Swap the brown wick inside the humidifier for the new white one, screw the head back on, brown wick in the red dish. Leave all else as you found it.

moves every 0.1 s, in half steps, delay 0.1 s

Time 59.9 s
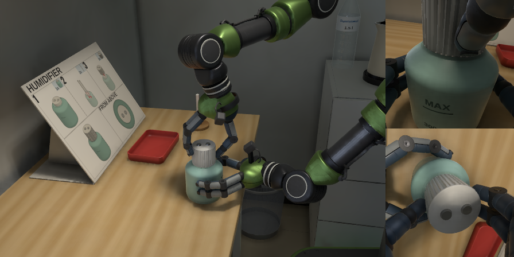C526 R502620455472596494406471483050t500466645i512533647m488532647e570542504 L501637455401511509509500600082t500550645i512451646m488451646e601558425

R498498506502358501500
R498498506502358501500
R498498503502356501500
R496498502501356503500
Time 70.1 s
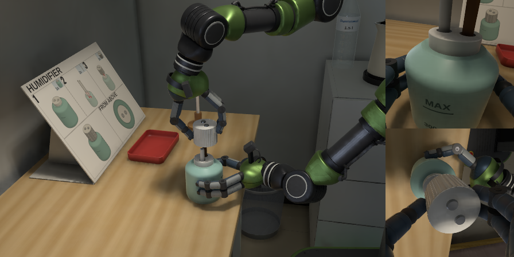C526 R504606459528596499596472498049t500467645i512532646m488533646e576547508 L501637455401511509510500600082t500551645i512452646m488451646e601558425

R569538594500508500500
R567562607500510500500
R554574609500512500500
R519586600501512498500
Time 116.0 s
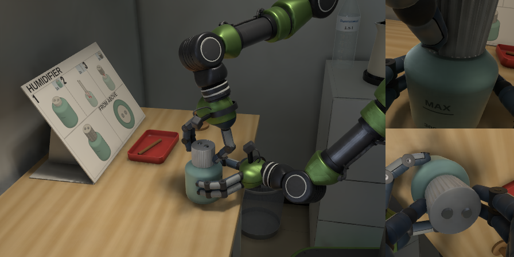C526 R501620454479595521431470565049t500467645i512533646m488534647e570542503 L501637455401511510510500600082t500550645i512451645m488451645e601558425

R498498499499606502500
R500498500499580502500
R500498500499558502500
R499498502499546502500
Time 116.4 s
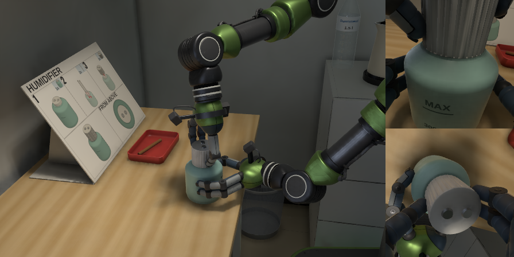C526 R501620454491595528471470591049t500467645i512533646m488534647e570542503 L501637455401511510510499600082t500550645i512451645m488451645e601558425

R499498502501536503500
R502498501501526503500
R502498501
R502498501500508500500
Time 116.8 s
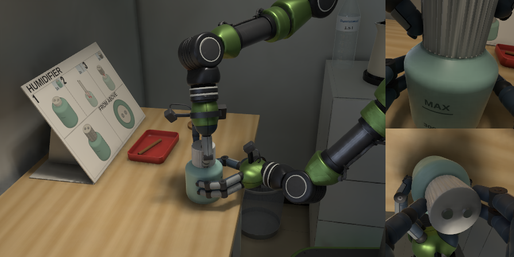C526 R501620454497596529490470595049t500467645i512533646m488534647e570542504 L501637455401511510510499599082t500550645i512451645m488451645e601558425

R502498501500500500500 L502498501500500500500
hold
hold
hold
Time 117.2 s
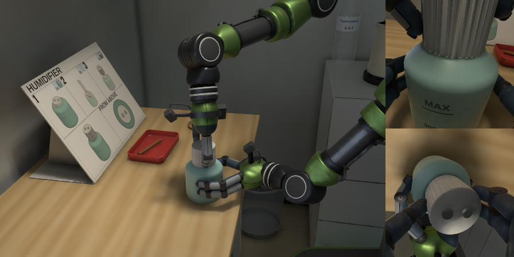C526 R501620454497596529489471595049t500468645i512533646m488534647e570542503 L501637455401511511511499599082t500550645i512451645m488451645e600558425

hold
Rt500513497i500490498m500489498 Lt500477498i500519499m500519499
Rt500505499i500496499m500495499 Lt500490500i500508500m500508500
Rt500499500i500501500m500501500 Lt500501500i500499500m500499500
Rt500498500i500502500m500502500 Lt500502500i500498500m500498500
Rt500497500i500503500m500503500 Lt500503500i500497500m500497500
Rt500496500i500504500m500504500 Lt500503500i500496500m500496500
Rt500492500i500507500m500506500 Lt500510500i500491500m500491500
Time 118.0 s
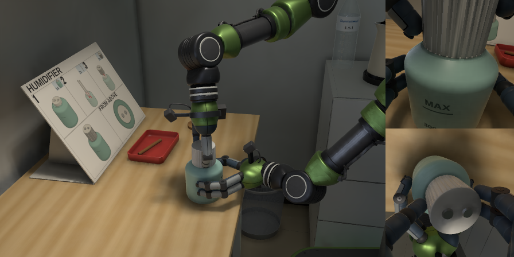C526 R501620454497596529490470595055t500465645i512536646m488537647e570542503 L501637455401511511511499599089t500553645i512448646m488448646e601558425

Ri500507500 Lt500510501i500490501m500490501
Ri500504500m500502500
Ri500501500 Lt500502500
hold
R503494502 Li500501500m500501500
R503484502
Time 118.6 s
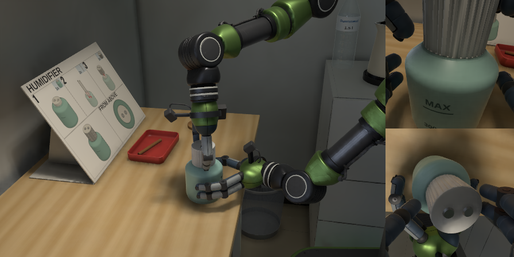C526 R501620454497595530490470595067t500457645i512542646m488541647e570542503 L501637455401511510510499599109t500563645i512437646m488437646e601558425

R503468502
R502452501
R503438507498500503500
R505428513497500505500 Lt500502500i500498500m500498500
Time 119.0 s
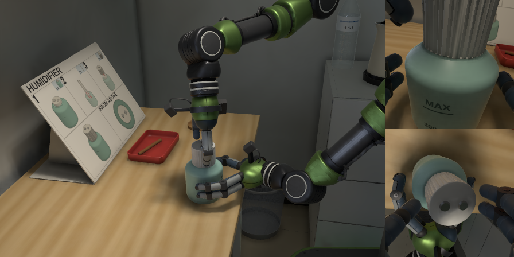C526 R501614454497596529490470595067t500457645i512542646m488541647e571543505 L501637455401511510510499599108t500563645i512438646m488438646e601558425

R511430537489498509500 L507498500t500508500i500492500m500492500
R519434561480498515500 L514496500
R528446594470498523500 L530496499
R535454619464498528500 L544492499
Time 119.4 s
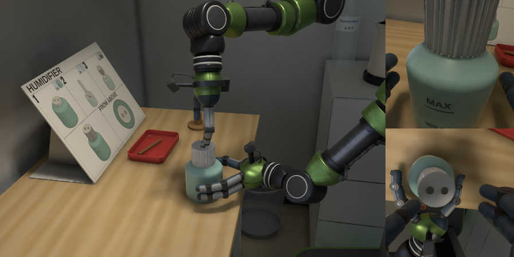C526 R503603460490597522491477597067t500457645i512542646m488541647e582551515 L502637455401511510510499599123t500570645i512431646m488431646e603558425

R538462628460498531500 L564490498
R538466621462496530500 L578484495
R529474595470498523500 L589474493
R521482565479498517500 L596464491
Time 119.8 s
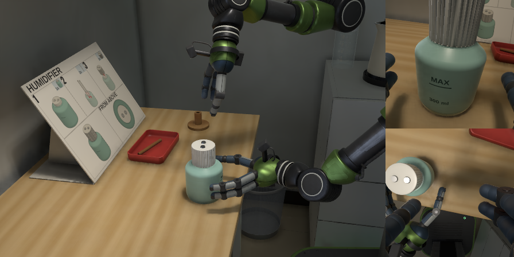C526 R508597478475597502491496600067t500457645i512542646m488541647e598557528 L511636454401511510510499599124t500571645i512430646m488430646e613558424

R510492536489500509500 L594460490
R506498516 L589458491
R502500504499500502500 L571464493
R502500501 L551474496
